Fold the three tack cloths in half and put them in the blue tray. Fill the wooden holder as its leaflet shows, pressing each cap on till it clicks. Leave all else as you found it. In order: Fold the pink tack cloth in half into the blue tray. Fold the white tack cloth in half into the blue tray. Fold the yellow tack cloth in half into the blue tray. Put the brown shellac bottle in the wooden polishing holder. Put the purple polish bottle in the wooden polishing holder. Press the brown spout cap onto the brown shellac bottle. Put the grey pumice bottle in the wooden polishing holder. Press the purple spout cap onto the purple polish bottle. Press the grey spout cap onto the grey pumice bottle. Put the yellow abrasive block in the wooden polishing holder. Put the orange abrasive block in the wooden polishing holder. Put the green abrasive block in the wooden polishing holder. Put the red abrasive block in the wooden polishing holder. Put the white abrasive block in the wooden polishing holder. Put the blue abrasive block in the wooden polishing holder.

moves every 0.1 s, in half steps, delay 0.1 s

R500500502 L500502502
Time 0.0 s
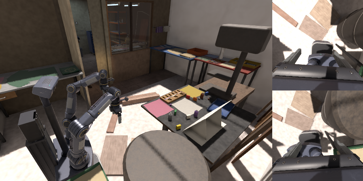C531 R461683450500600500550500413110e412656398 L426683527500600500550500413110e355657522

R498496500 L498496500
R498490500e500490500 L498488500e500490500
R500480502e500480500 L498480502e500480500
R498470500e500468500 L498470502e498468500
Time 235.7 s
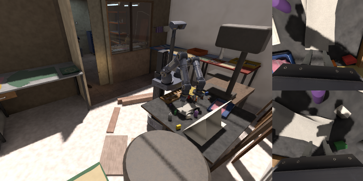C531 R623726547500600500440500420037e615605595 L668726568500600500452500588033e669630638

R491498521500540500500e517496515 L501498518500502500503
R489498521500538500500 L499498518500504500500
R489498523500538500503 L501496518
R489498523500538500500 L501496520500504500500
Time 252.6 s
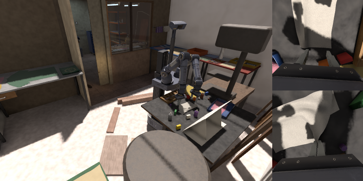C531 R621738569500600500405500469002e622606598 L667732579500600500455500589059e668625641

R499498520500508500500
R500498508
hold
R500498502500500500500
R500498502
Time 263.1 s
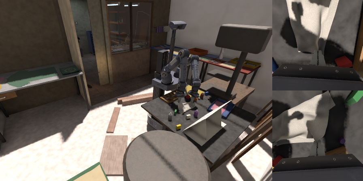C531 R622730571500600500404500471002e622600607 L663735580499600500457500590002e667625641

R504452494500496500500 L500456502500496500500
R504450492500496500500 L500454502
R506450492500496500500 L502452502500496500500
R506446492500496500500 L502450502500496500500
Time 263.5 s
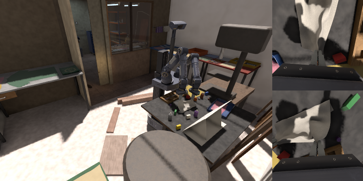C531 R623720569500600500405500469002e619595613 L663726580500600500455500589002e667620644

R504444494498496500500 L500450502500496500500
R504442492498494502500 L500446502500496500500e491476517
R506442492500494502500 L500446502500496500500e491478517
R506440492500494500500 L502444502500496500500e497478518
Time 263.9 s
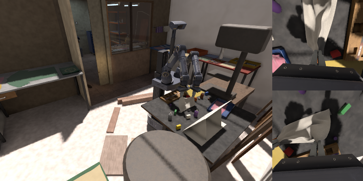C531 R624709567500600499406499465002e614591620 L663715580499600500452500588002e666615648

R506438492500496500500 L502444502500494500500e501480518
R506434492500496500500e482488527 L500440502500494500500
R507432490500494500500 L500440504500494500500
R507432490500494500500 L502438502
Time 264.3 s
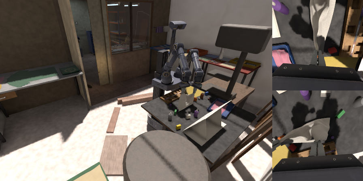C531 R625697565500600500407500463002e611589625 L663705580499600500449500586002e666612651

R507430490500494500500 L502436502500496498500
R507428490500494500500 L500434502500494498500
R507428490500494500500 L500434504500494500500
R507428490500494500500 L502434502500494500500
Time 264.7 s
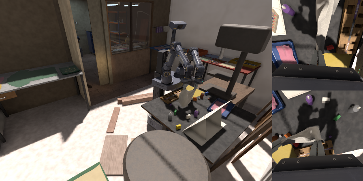C531 R627681562500600500409500458002e603586629 L663690580500600500446500584002e666607655

R508430493500494502500 L502436502500494500500
R504456496e502500506 L500460504
L500484504
hold
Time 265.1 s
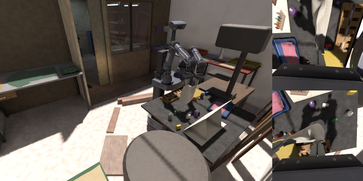C531 R628670560499600500411499455002e602586630 L663680580500600500443500582002e666605657

hold
hold
hold
R502498504
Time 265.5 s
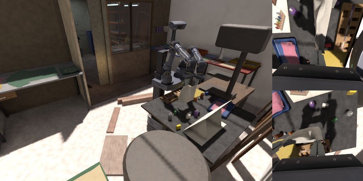C531 R628670560499600500411499455002e602586630 L663680580500600500443500582002e666605657

hold
hold
R500498504
hold
